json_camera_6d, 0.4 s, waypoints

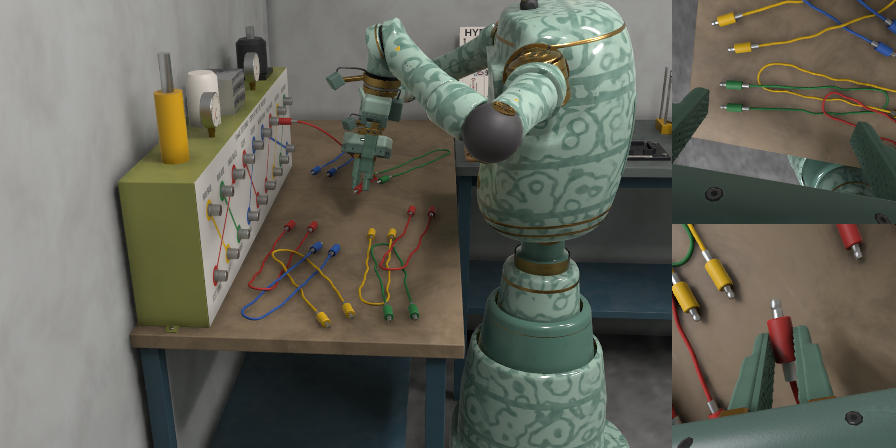R 59 -92 1962, -16 99 -1, -90 -14 41, 17. L 60 -127 1520, -15 90 40, 12 -38 92, 110. Base. Camera 1586, -3 -92 -39
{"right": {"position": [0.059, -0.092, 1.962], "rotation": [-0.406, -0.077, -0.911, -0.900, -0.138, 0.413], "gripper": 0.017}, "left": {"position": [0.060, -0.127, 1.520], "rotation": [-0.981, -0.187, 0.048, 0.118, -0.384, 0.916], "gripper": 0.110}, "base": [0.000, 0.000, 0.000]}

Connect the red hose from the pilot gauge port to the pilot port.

{"right": {"position": [0.023, -0.126, 1.963], "rotation": [-0.685, -0.143, -0.715, -0.673, -0.253, 0.695], "gripper": 0.000}, "left": {"position": [0.060, -0.127, 1.519], "rotation": [-0.983, -0.180, 0.049, 0.116, -0.388, 0.914], "gripper": 0.110}, "base": [0.000, 0.000, 0.000]}
